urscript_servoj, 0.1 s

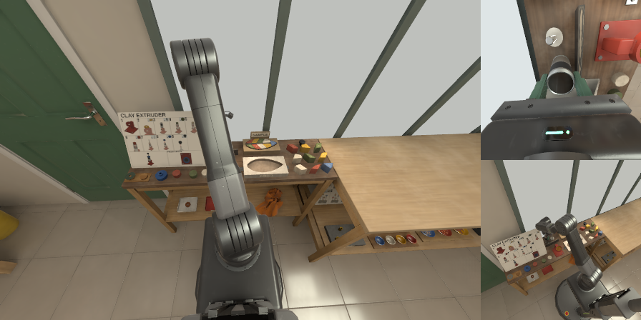R joints -17 50 75 0 55 -76, 621 102 106, 0 0 -100, -100 -5 0, 50. Torso joints 478. Base. Camera -89 -2 717, 65 -3 -76, -4 -100 0
servoj([-0.2953, 0.8653, 1.3071, -0.0035, 0.9647, -1.3187])
rq_move(140)
set_torso([0.478])
set_base([0.000, 0.000, 0.0000])

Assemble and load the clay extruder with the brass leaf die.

servoj([-0.2956, 0.7739, 1.3424, -0.0030, 1.0214, -1.5718])
rq_move(172)
set_base([0.000, 0.000, 0.0001])
